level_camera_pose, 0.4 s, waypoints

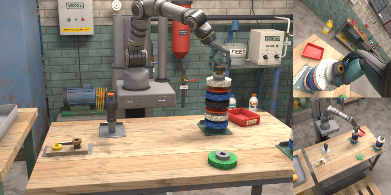R 298 279 1291, -2 100 -1, 99 2 -13, 38, tips 13 4 104, 13 74 105, 5 37 62. Base. Camera 559, 0 30 95, 100 0 0
R575570573498600499599502487038t500500500i500500500m500500500 B500500500

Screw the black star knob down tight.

R575569573500600500567500574031t500506500i500494500m500500501
